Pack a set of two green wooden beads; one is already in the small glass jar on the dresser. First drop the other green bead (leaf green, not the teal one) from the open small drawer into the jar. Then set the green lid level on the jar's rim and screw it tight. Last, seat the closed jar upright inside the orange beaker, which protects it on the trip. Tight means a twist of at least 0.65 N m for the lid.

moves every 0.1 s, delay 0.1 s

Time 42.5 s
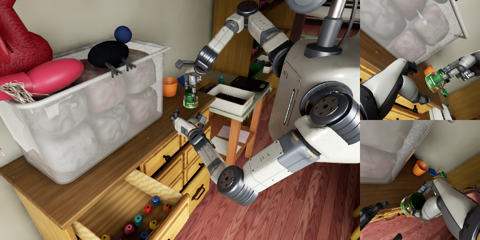C534 R512618493499600502466498594046t517516625i524578625m504577624r490543556l478542550e573549510 L506633467524501597597500476081t515500624i521404625m504405626r488405622l473406607e534616351

R505492537500493499500 L497500475i500502500
R502492543500493499500e535566501 L498500478
R498491550500493499500e523550495 L499500483
R492493553500493499500e510523496 L499500491
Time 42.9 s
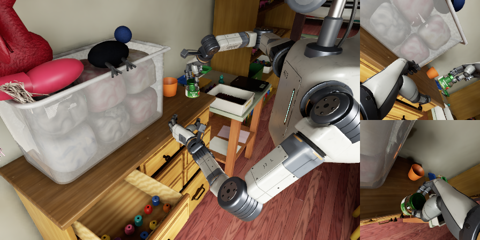C534 R512614508499600501457498590046t514516624i525577625m505578625r490543556l478542550e586570513 L504633457524501597597500476080t515500624i521406625m504406626r488405622l473406607e533615344

R482493552500493500500e499495501
R473495549500494500500
R467496545500495500500
R463496542501497500500
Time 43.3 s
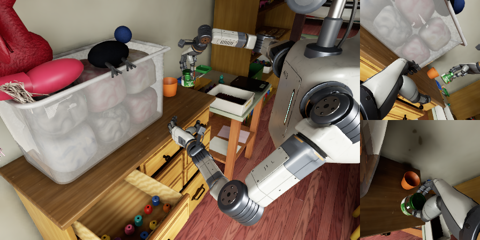C534 R504612533500600499448501585046t514516624i525577625m505578625r490543556l478542550e584565513 L504633455525501597597500475080t515500624i521406625m504406626r488405622l473406607e533614342

R460496541501497501500
R460496536501497502500
R464497529501497502500
R471498521
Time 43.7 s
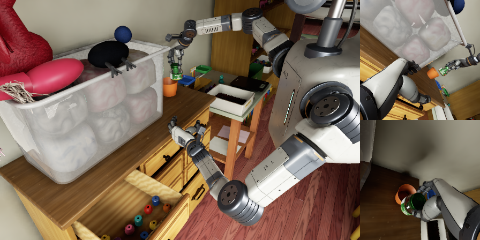C534 R491612549501600500445501584046t514516624i525577625m505578625r490543556l478542550e569549510 L504633455525501597597500475080t515500624i521406625m504406626r488405622l473406607e533614342

R479499513500498501500
R489500505500499501500
R496500501
hold
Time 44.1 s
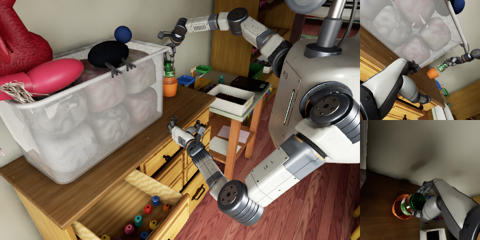C534 R483611556500600500443500582046t514516624i525577625m505578625r490543556l478542550e556549505 L504633455525501597597500475080t515500624i521406625m504406626r488405622l473406607e533614342

hold
R499500499
R499503499e499503499 L500504500e499502500
R500511500e499511499 L500511500e499510500
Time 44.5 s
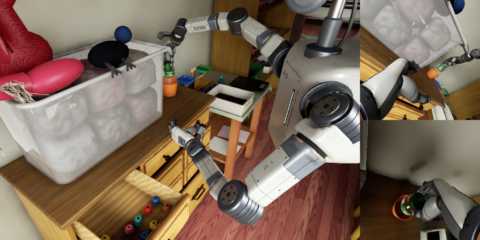C534 R482611556500600500443500582046t514516624i525577625m505578625r490543556l478542550e556549505 L504633455525501597597500475080t515500624i521406625m504406626r488405622l473406607e533614342

R500519500e500518500 L500519500e499518500
R500522500e500522500 L500523500e500521500
R500520500e500521500 L500521500e500521500
R500515500e500517500 L500515500e501518499
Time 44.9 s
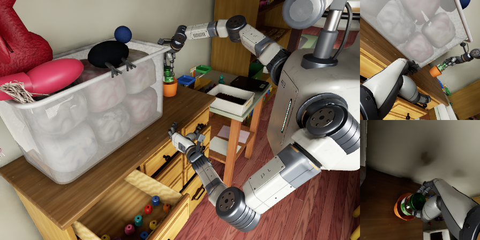C534 R482620556500600500443500582046t514516624i525577625m505578625r490543556l478542550e556556505 L504642455525501597597501475080t515500624i521406625m504406626r488405622l473406607e532620342

L500507500e501509499
Le500502500
hold
R500501500
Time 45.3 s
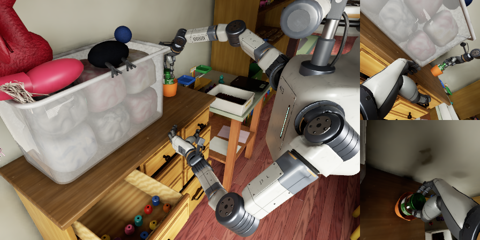C534 R482622556499600500443500582046t514516624i525577625m505578625r490543556l478542550e556561505 L504644455525501597597500475080t515500624i521406625m504406626r488405622l473406607e533625342

hold
hold
R500501500
R501507500
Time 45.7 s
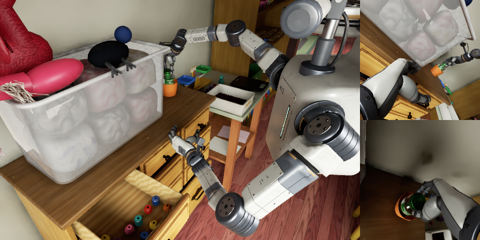C534 R482623556500600500443500582046t514516624i525577625m505578625r490543556l478542550e556561505 L504644455525501597597500475080t515500624i521406625m504406626r488405622l473406607e533625342

R501515500
R501522501
R501525501
R500520501e494505498
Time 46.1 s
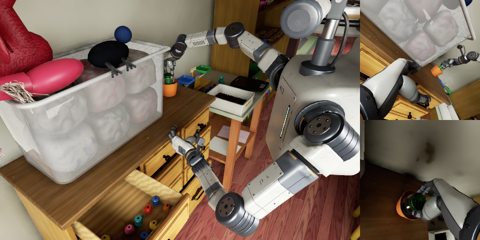C534 R483630556500600500443500582046t514516624i525577625m505578625r490543556l478542550e555563505 L504644455525501597597500475080t515500624i521406625m504406626r488405622l473406607e533625342

R500513500e494501497
R500510500e494500497
R500509500e495501498
hold
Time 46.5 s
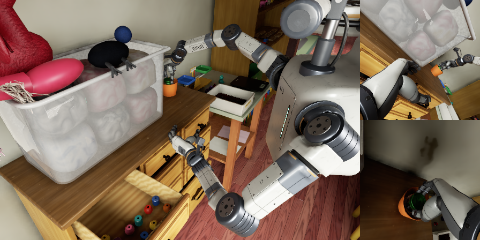C534 R483637556500600500444500583046t514516624i525577625m505578625r490543556l478542550e552564504 L504644455525501597597500475080t515500624i521406625m504406626r488405622l473406607e533625342

hold
hold
R500500500
R499502500500499500500
R499504500e495499497
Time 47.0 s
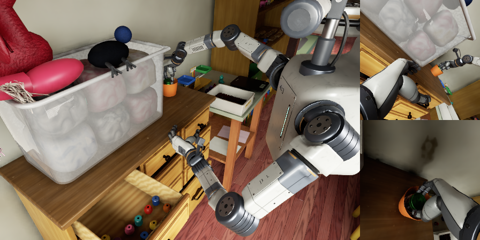C534 R483637556500600500443500582046t514516624i525577625m505578625r490543556l478542550e552565504 L504644455525501597597500475080t515500624i521406625m504406626r488405622l473406607e533625342

R500505499e494497496
R500499500e502501501
Rt506546483i497478495m500476491
R501500501
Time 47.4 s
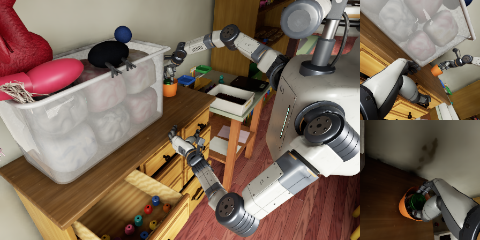C534 R483637556499600500443500582046t513516624i525577625m505578625r490543556l478542550e551564504 L504644455525501597597500475080t515500624i521406625m504406626r488405622l473406607e533625342

hold
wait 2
R500500500
R500501500
Re497499499
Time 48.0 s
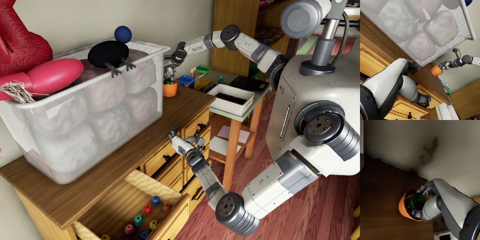C534 R483638556499600500443500582046t514516624i526577625m505578624r490543556l478542550e552565504 L504644455525501597597500475080t515500624i521406625m504406626r488405622l473406607e533625342

hold
hold
hold
Rt502525495i498489498m500487497
Rt499500500i500499500m500499500
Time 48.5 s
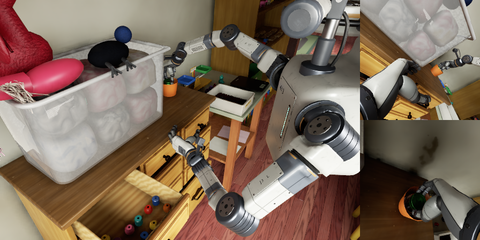C534 R483638556500600500443500582046t514516624i526577625m505578625r490543556l478542550e551564504 L504644455525501597597500475080t515500624i521406625m504406626r488405622l473406607e533625342

Rt500498500i500502500m500502500
Rt500497499i500504500m500504500
Rt501491499i500509500m500509500r500499502l500499501
Rt501493499i499508500m501509500r500497503l501498505
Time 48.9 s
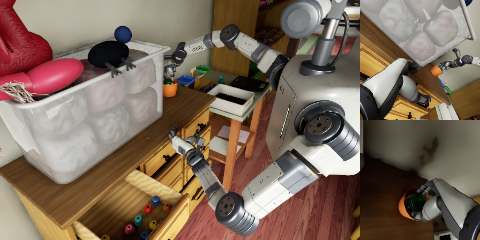C534 R483638556500600500443500582053t514513624i526580625m505580625r490543556l478542550e551564504 L504644455525501597597500475080t515500624i521406625m504406626r488405622l473406607e533625342

Rt502494500i498502500m502510501r500498506l500498504
Ri498499500m502509501r500499504l501498505
Rm502509501l500499504
Rm502510501r500500502l501500504
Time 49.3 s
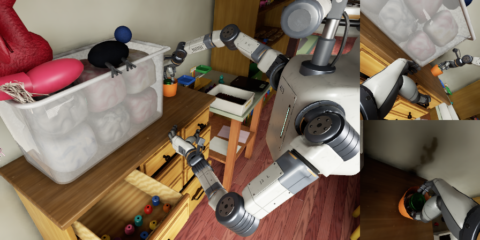C534 R483637557499600500443499582056t515513624i524584625m506584625r490540562l478539556e551564504 L504644455525501597597500475080t515500624i521406625m504406626r488405622l473406607e533625342

Rt501493501m501510501r500500502l500500502
Rm501511501r500500502l500500502
Rr500500502
Rt502492500m500511500r500500502
R500499499t502491500l501500500
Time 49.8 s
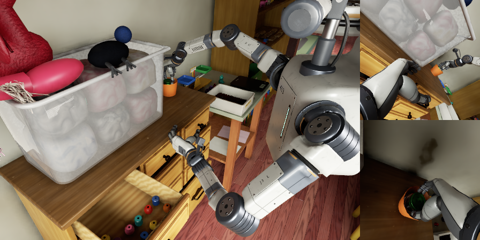C534 R483637557499600501443499582056t515513625i524583625m507586626r490540564l478539560e551564504 L504644455525501597597500475080t515500624i521406625m504406626r488405622l473406607e533625342

R500495499t502490500
R500489499t501490499m500509500
R501483500t499496499m500499500
R501473499t499502500m499493500
